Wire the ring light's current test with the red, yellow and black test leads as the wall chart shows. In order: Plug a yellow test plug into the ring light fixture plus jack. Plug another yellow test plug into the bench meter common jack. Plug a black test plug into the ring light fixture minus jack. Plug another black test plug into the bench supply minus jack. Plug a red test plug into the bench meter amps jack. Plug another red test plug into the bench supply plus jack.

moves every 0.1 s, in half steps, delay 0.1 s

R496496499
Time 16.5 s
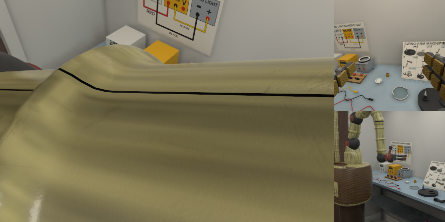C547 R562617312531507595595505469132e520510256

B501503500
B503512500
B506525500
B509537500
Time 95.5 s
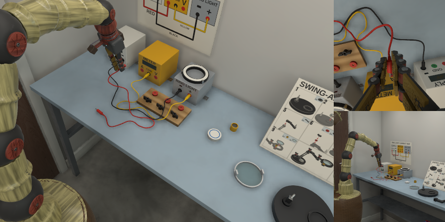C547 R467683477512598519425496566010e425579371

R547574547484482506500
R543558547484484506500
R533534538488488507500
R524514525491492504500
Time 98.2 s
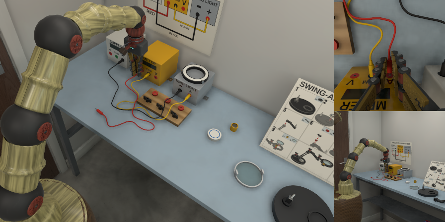C547 R481696492504600506416500554010e438595396

R509496511504500499500
R511496511505500497500
R513496514
R514496516
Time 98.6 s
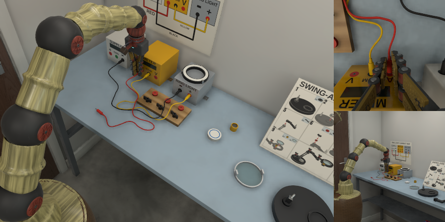C547 R482696493504600506416500554010e439596397

R514496516
hold
hold
R509496507
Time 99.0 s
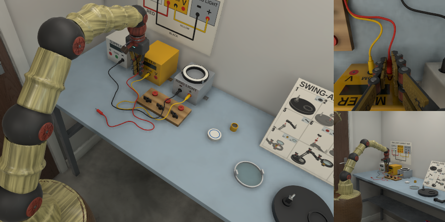C547 R482696493503600505416500554010e440597398

R506496502505500497500
R501496496502500499500
R500496494
R498496493
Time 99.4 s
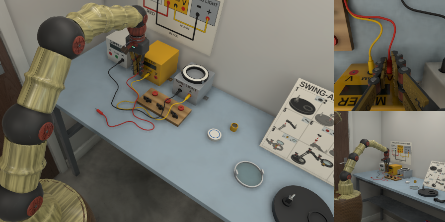C547 R482696493504600506416500554010e439596397

hold
hold
R500496494500500500512
hold
R501496496
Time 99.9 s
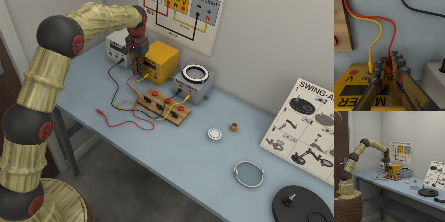C547 R482696493504600506416500554010e439596396

hold
hold
hold
hold
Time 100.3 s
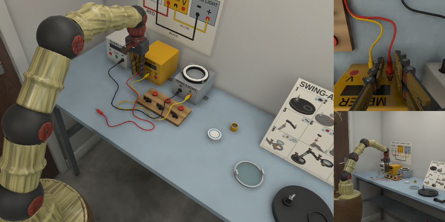C547 R482696493504600506416500554022e439596396

hold
R496490491
R491482481
R483472470504498499500
R480466461509494496500
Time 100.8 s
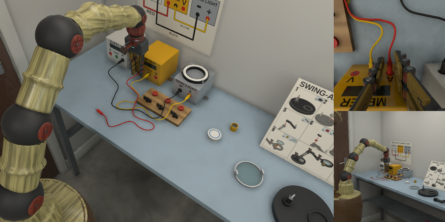C547 R480694490504600507416500554022e437592392

R476464454514486494500
R472466451520478489510
R473470449523474486500
R471472448523474486500
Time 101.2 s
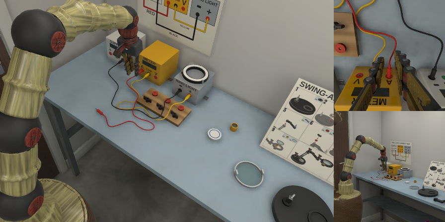C547 R475688482509598519410500544022e429581375

R472476446521472485500
R472480446519472483500
R472482446518472482500
R470486444516472482500e470476423
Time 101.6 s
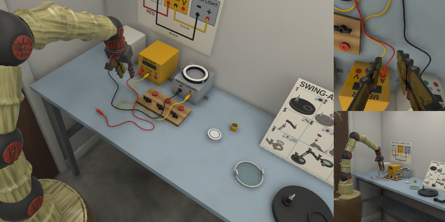C547 R468684470516591538403507523032e421575356

R472488444514470479500e471480425
R473492442512470479500e473486428
R471494442510470480500e474492430
R471496442506470479500e475496433
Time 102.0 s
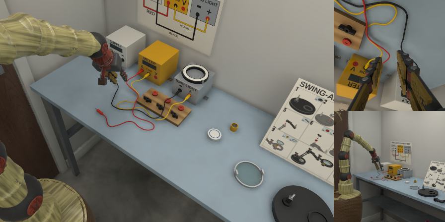C547 R462682459520584550402521503032e415571339

R473498442502470478500e478498438
R473502442500470477500e479500442
R470504444496468478500e480502445
R471508442493468479500e483504450
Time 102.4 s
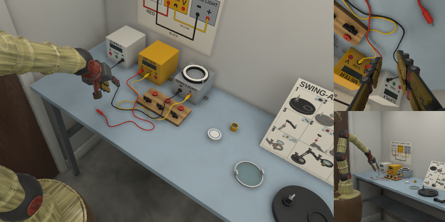C547 R456682448522580556408536485032e409571325

R472510444488468482500e486504454
R472514444486468484500e488502461
R472518444483468485500e491502466
R473522447483470487500e492506471
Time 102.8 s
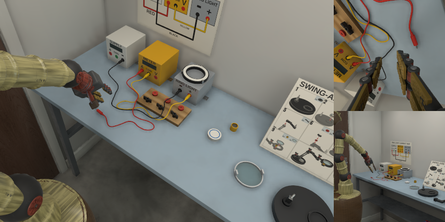C547 R449686435519583553422546458032e406572316

R477528456480470488500
R481532464480472490500
R491526481483478495500
R496520493488486499500
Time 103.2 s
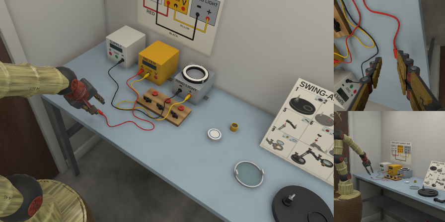C547 R446692429516587546434545439032e406573316

R500508500494492500500
R501500498498498499500
hold
hold
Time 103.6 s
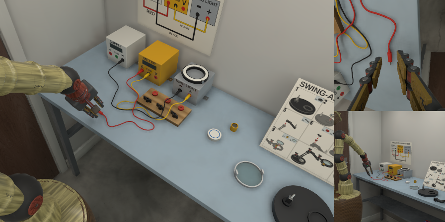C547 R445694429515589543437542434032e407572318

R504502507491500504490e508508523
R508508515481498509500
R511520520473498513500
R512524522473498513500
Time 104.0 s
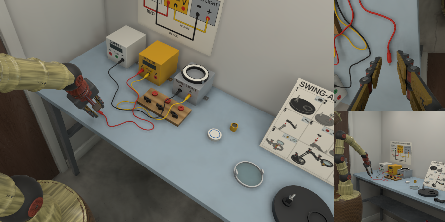C547 R446696431511593535436533431031e410573327

R509530519473498513500
R506528514473498515500
R504526509473498513500
R504524507476500512500
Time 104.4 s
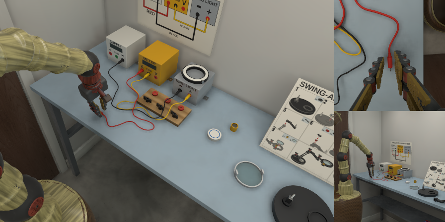C547 R448703435499599513435509425022e417574346

R501518502483500508500
R500510500493500504478
R499502498498500501500
R501502496
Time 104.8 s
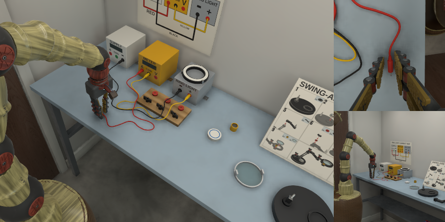C547 R448706436495600504435500424022e420576353

R501502498
hold
hold
hold
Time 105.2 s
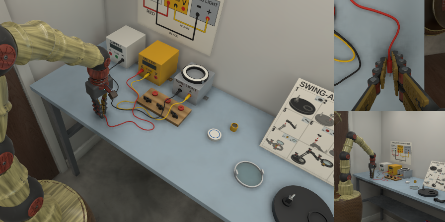C547 R448706436495600504435499424010e420576354

hold
hold
R501484498
R500464500504500499500
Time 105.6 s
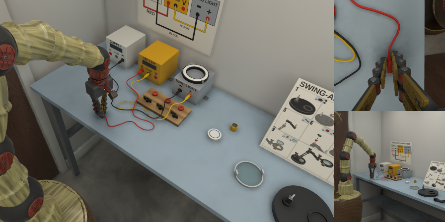C547 R448706436495600504435499424010e420576353

R496434501513506499500
R493414504521514498500
R489400509528520497500
R486396513530522498500
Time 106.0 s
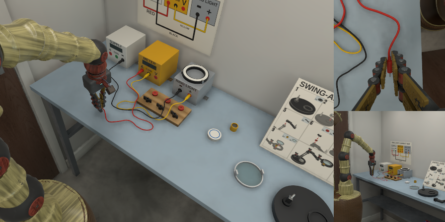C547 R447692437497599515430509429010e414573339

R484396518529524500500
R483398522529526502500
R482400528527528506500
R478402533529528506500
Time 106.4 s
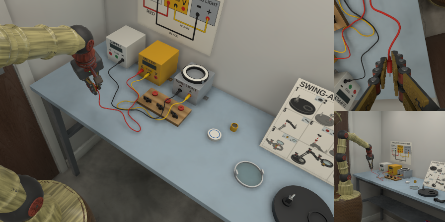C547 R444671442502593535418522446010e408572322

R475408543527528508500
R471416552526528511500
R468438570523530515500
R466462582520530516500
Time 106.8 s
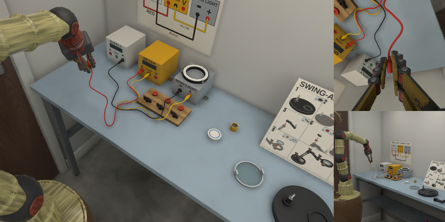C547 R437652454506585553407524473010e408572318

R466494590514532516500
R471518589511532520500
R476540587505532520500
R482552580498532520500
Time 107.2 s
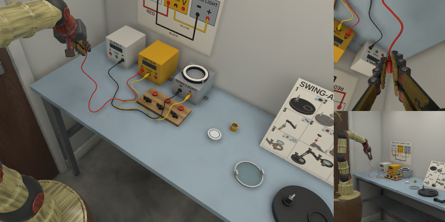C547 R431653471508582557401514494010e412572333

R485564575492532521500
R491570570488532520500
R494576565484530518500
R497578562481530517500
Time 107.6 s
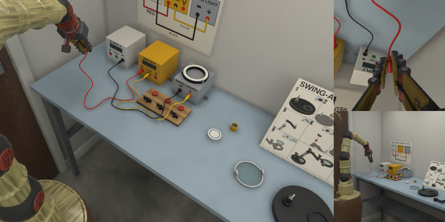C547 R428669489509588547402499519010e413575357

R504580559479528517500
R508578560477528514500
R514574560476526512500
R520568562474526509500
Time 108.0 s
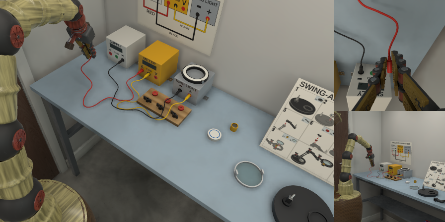C547 R429684501507595532408494538010e416585383

R528554562473524509500
R531540559473522507500
R527522545478516504500
R518508526485510502500
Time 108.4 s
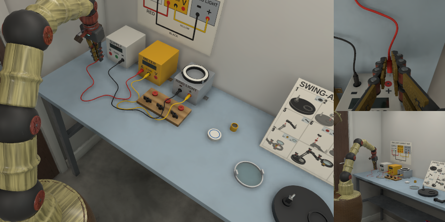C547 R435696514505599511416498553010e420602407

R510496509
hold
hold
hold
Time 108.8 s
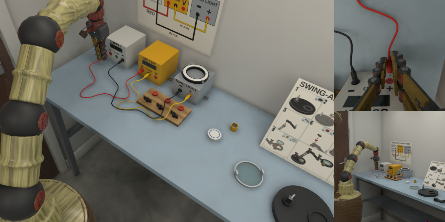C547 R437696516504600506417500556010e420604409

hold
R503498503499500502500
R507496504
R509496507
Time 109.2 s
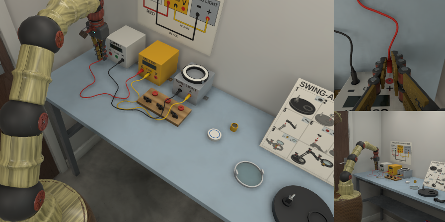C547 R437697517504600506417500556010e421605411

R507496506
R507496506
R507496506
R507496506
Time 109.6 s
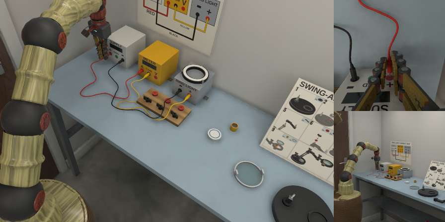C547 R439697519504600506417500556010e422607412

R508496508
R508496508502500499500
R507496510
R507496510505500497500
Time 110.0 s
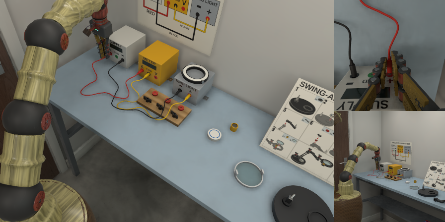C547 R440696521504600506417500556010e422609414

R509496513
R509496513
R511496513
hold
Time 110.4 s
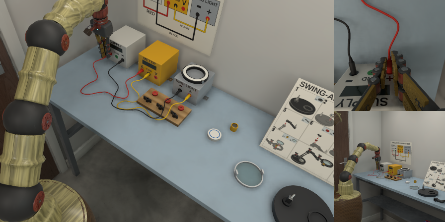C547 R441696522504600506417500556010e423611415

hold
R506496508504500499500
R503496503
R501496498502500499500
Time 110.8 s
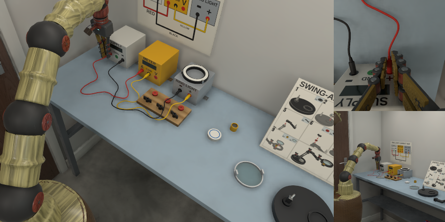C547 R441696522504600505417500556010e423611415

R498496493
R498496493
R498496493
hold
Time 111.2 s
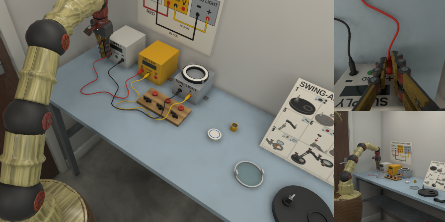C547 R441697522504600506417500556010e422609414

R498496493499500502500
hold
hold
R497496495500500500512
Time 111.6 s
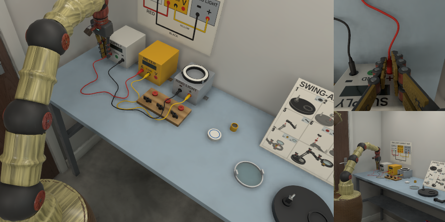C547 R441697522504600506417500556010e422609414

R499496496
hold
hold
hold
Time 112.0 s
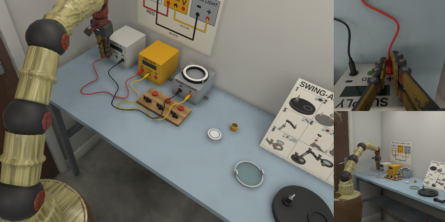C547 R440696521504600506417500556017e422609414

hold
hold
hold
hold
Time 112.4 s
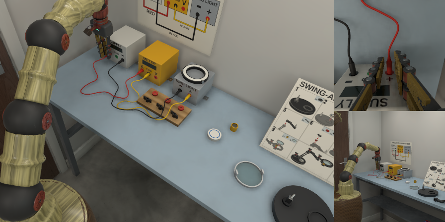C547 R440697522504600506417500556022e422609414

hold
hold
hold
R499494496
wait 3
R497488489500500500528
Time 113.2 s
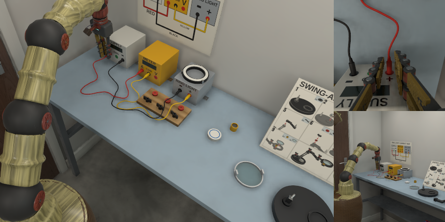C547 R440696521504600506417500556022e422609414

R489478480
R480462467506500500500
R473450457515500500500
R469442448525500501500
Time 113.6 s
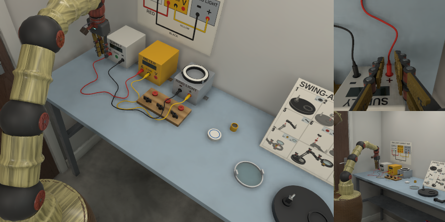C547 R436690516504599511417497556024e420600405

R467442447533500501500
R466444445535498500500
R466446445535498500500
R464448444535500502500
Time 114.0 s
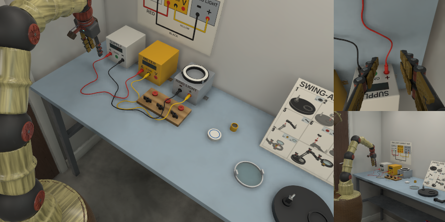C547 R429679505504593535416484552050e416583380

R464452444535500502500
R465456447535500502500
R470462452533498501500
R477472462527498501500
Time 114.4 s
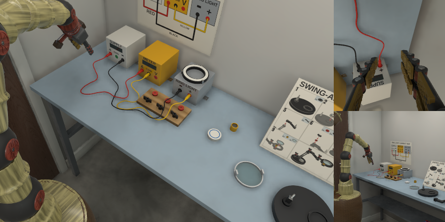C547 R421670494504581558416471546050e413576356

R486482475518500501500
R493492488508500500500
hold
hold
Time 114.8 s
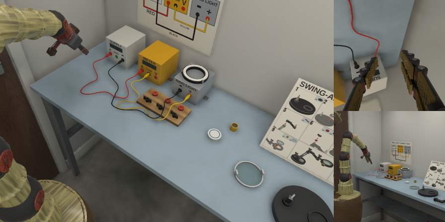C547 R419669492503576565416467543050e412575350

hold
hold
hold
hold
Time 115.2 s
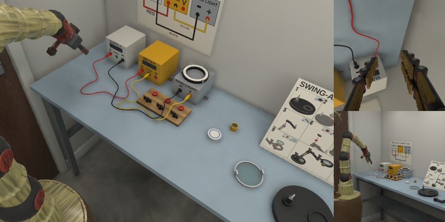C547 R419668491503576565416467543050e412574350

hold
hold
hold
hold
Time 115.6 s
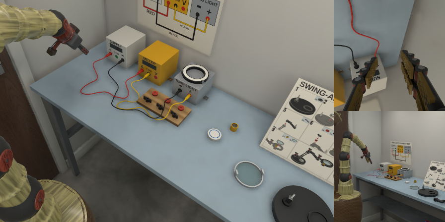C547 R419668492503576565416467543050e412574350

done
